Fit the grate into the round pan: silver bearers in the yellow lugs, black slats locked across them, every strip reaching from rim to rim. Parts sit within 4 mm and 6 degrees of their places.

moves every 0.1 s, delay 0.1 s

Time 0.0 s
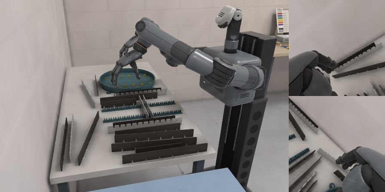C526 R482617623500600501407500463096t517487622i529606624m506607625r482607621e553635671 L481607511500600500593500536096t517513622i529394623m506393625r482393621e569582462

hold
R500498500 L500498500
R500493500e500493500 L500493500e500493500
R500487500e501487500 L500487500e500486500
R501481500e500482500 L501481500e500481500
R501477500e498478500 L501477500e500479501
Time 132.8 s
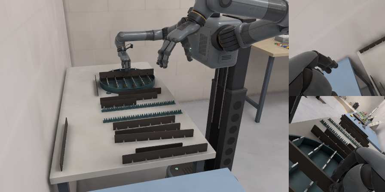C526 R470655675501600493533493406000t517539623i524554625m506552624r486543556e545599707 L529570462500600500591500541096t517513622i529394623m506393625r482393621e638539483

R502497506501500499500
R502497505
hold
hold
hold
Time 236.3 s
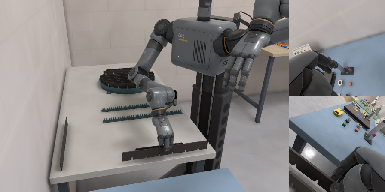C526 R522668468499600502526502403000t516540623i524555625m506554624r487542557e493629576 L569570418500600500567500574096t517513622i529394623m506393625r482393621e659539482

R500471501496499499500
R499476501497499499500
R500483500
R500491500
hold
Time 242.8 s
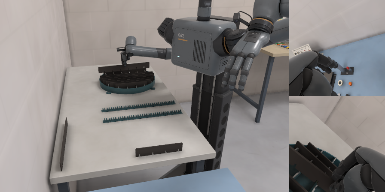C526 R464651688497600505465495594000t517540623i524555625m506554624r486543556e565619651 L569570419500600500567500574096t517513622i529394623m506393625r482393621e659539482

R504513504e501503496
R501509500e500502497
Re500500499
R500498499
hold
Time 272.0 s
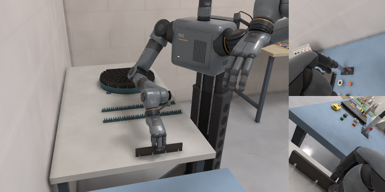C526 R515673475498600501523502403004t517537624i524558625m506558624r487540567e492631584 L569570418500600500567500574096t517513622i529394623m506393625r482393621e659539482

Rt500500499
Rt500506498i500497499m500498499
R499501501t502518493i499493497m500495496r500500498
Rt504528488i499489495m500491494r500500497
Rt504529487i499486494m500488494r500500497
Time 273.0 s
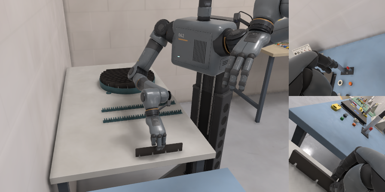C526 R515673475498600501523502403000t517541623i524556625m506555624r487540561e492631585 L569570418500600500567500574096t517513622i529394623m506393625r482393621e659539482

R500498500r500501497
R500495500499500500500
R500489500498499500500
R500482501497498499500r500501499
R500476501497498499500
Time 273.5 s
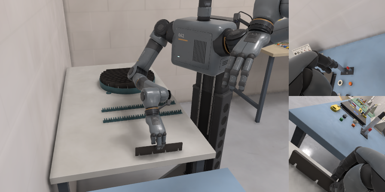C526 R515671475498600500523501403000t517541623i524556625m506555624r487541557e492631585 L569570418500600500567500574096t517513622i529394623m506393625r482393621e659539482

R499473501
R499474501499499500500
R500477500
R500484500
R500492500
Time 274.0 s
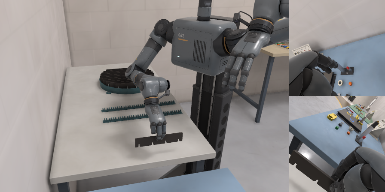C526 R515660475499600497526497403000t517541623i524556625m506555624r486542557e488628585 L569570418500600500567500574096t517513622i529394623m506393625r482393621e659539482

hold
R500499501499500500500
hold
hold
R498490502
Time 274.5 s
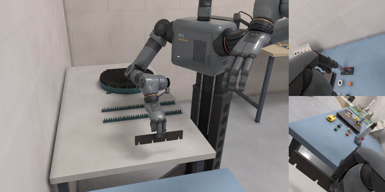C526 R515657475499600496526496403000t517541623i524556625m506555624r486542557e488628585 L569570418500600500567500574096t517513622i529394623m506393625r482393621e659539482

R493483505500502500500
R481484515500507499500
R468491526501512499500
R460495532500514500500
R457499534500515500500
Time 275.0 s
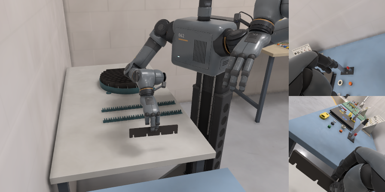C526 R507651481499600496516496401000t517541623i524556625m506555624r486542557e486628591 L569570418500600500567500574096t517513622i529394623m506393625r482393621e659539482

R457500535500516500500
R459500535501516500500
R459500535501516500500
R459500536500516500500t505526487i499485493
R460499537500516500500
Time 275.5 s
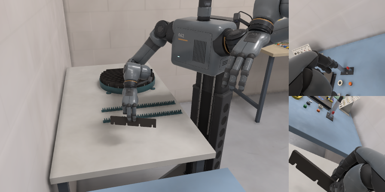C526 R484651501499600496486496401000t516541623i524556625m506555624r486542557e486627613 L569570418500600500567500574096t517513622i529394623m506393625r482393621e659539482

R460500539501516500500
R462500539501516500500
R463500540501517500500
R464500541500518500500
R466500542500518501500
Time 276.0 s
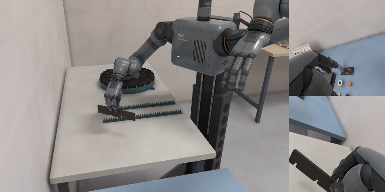C526 R463651522498600497456496410000t517541623i524556624m506555624r486542557e491624632 L569570418500600500567500574096t517513622i529394623m506393625r482393621e659539482

R468500544501518501500
R469500546501518500500
R472500546501518500500
R474500546501518500500
R476499547501519500500
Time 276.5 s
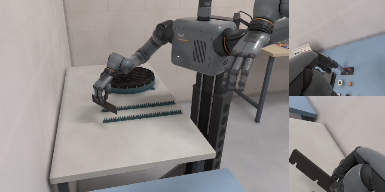C526 R446651547497600497429496430000t517541623i524556624m506555624r486542557e501620647 L569570418500600500567500574096t517513622i529394623m506393625r482393621e659539482

R478499548500519500500
R480500549500519501500
R482500549501518500500
R485500549501518500500
R487500550501519500500
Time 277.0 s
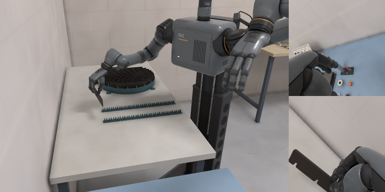C526 R434651573496600498409496459000t517541623i524556624m506555624r486542557e513619656 L569570418500600500567500574096t517513622i529394623m506393625r482393621e659539482

R489500550501519500500
R491499551501519500500
R493499551501518500500
R496500551500518500500
R498500551500519501500e521498504
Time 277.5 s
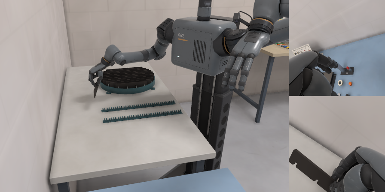C526 R428651601496600500400496493000t517541623i524556624m506555624r486542557e526619659 L569570418500600500567500574096t517513622i529394623m506393625r482393621e659539482

R500499553501519501500
R502499553501518500500
R504499553501518500500
R507499553501518500500
R509500553500518500500t505525488
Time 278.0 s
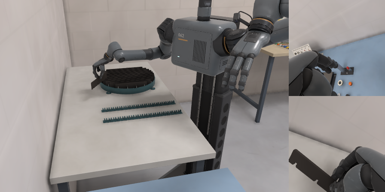C526 R428651630495600501404495528000t517541623i524556624m506555624r486542557e537618660 L569570418500600500567500574096t517513622i529394623m506393625r482393621e659539482

R511499552500518500500e516497501
R513499553501518500500e515496502
R515499553501517500500e515497500
R516499551501517500500e514498499
R518499550501516500500e513497499
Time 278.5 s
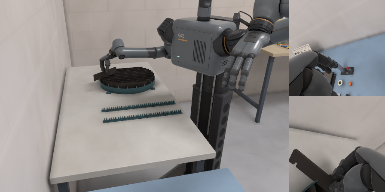C526 R434651660496600502419495559000t517541623i524556624m506555624r486542557e547617660 L569570419500600500567500574096t517513622i529394623m506393625r482393621e659539482

R519499550500516500500e512497499
R520498550500516500500e511497499
R521499550501516500500e509497500
R522499550501516500500e507497501
R523499549501516500500e506497501
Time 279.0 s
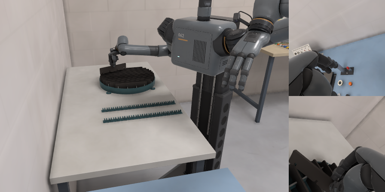C526 R445651688496600503441495580000t518541623i524556624m506555624r486542557e553615660 L569570419500600500567500574096t517513622i529394623m506393625r482393621e659539482

R523499548501515500500e504497501
R523499547501515500500e501497502
R521502543501514500500e500498502
R517506536501511500500e498499501
R510511521500507500500e498501499
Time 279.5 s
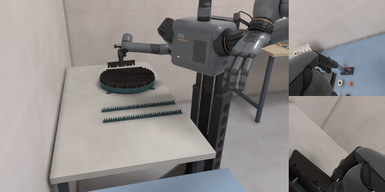C526 R457652714498600504466495594000t518541623i524556624m506555624r486542557e555614660 L569570419500600500567500574096t517513622i529394623m506393625r482393621e659539482

R504514507t503525488i499484493
R500509500
hold
hold
hold
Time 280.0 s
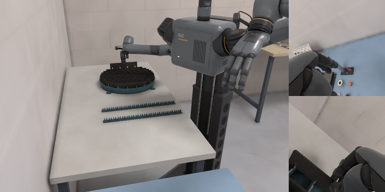C526 R460657720498600504472496596000t518541623i524555624m506555624r486542557e554615660 L569570419500600500567500574096t517513622i529394623m506393625r482393621e659539482

R501499500
hold
R501499500501500501500
R501500499
R500502499
R500503500
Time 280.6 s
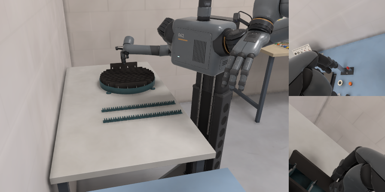C526 R460657720497600505472494596000t518541623i524555624m506555624r486542557e554615659 L569570419500600500567500574096t517513622i529394623m506393625r482393621e659539482

R500503500
R500504500
R500504499
R501504499
R501504500
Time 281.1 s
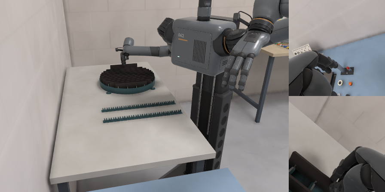C526 R460660720497600505472494596000t517541623i524555624m506555624r486542557e554616659 L569570419500600500567500574096t517513622i529394623m506393625r482393621e659539482

R500505500
R500505499
R500505499
R500504500
R500504500
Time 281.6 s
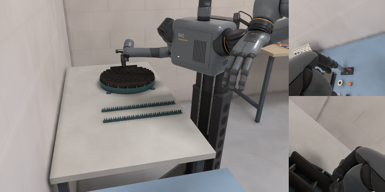C526 R460663720497600505472494596000t517541623i524555624m506555624r486542557e554617658 L569570419500600500567500574096t517513622i529394623m506393625r482393621e659539482

R500504500
R500504500
R501503500t503525489m500488493
R501503499
hold
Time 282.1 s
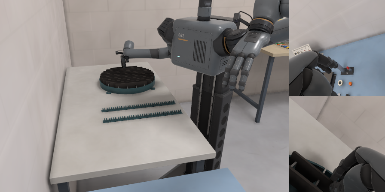C526 R460665720497600505472494596000t517541623i524555624m506555624r486542557e553618657 L569570418500600500567500574096t517513622i529394623m506393625r482393621e659539482

hold
R500504501t501513495i499492497m500494497
Rt501500500i500500501m500500501
Rt500499500i500501500m500501500
Rt500499500i500501500m500502500
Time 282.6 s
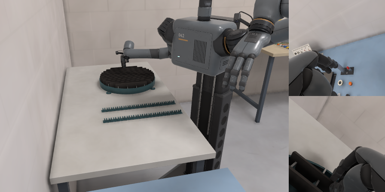C526 R460665720497600505472494596000t517540623i524556625m506555624r486542557e553618657 L569570418500600500567500574096t517513622i529394623m506393625r482393621e659539482

R500502501t500499499i500502499m500502499
Rt500498500i500503500m500503500
Rt500497500i500504500
R500498500i500502500m500501500
R500494500t500498500r500499501
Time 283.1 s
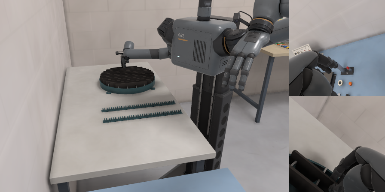C526 R460666720497600505472494596006t517536623i525560625m506559624r486542557e553618657 L569570418500600500567500574096t517513622i529394623m506393625r482393621e659539482

R500489500t500498500m500501500r500499505
R500486500r500498506
R500486500r500499506
R500491500r500500505
hold
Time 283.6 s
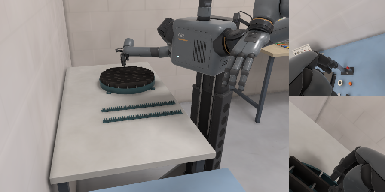C526 R460661720497600505472494596010t517534623i525560625m506560624r487540562e554617658 L569570419500600500567500574096t517513622i529394623m506393625r482393621e659539482

Rr500500502
hold
R500499500t500497500i500503500m500504500
R500491499t500491500i501509500m500509500
R500481497t500486500i501513500m500514501e503492506
R501472491t500483500i502516500m500516501
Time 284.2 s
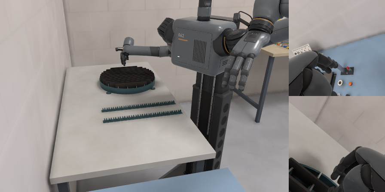C526 R460658720497600505472494596017t517530623i525564625m506564624r487540566e554616659 L569570419500600500567500574096t517513622i529394623m506393625r482393621e659539482

R503466484t500482500i502517500m500517500e504500499
R503464475t500487500i501512500m500512500e502508493
R504464468e503505495
R504465465
R505465465i500501500
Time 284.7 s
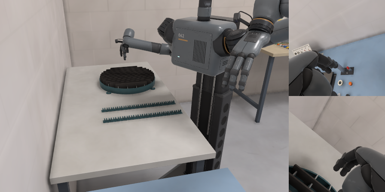C526 R461640709496600505472494596061t517508624i527586625m506586625r487540566e556616658 L569570418500600500567500574096t517513622i529394623m506393625r482393621e659539482

R505465465
R504468468
R502475474
R502483482
R501491491
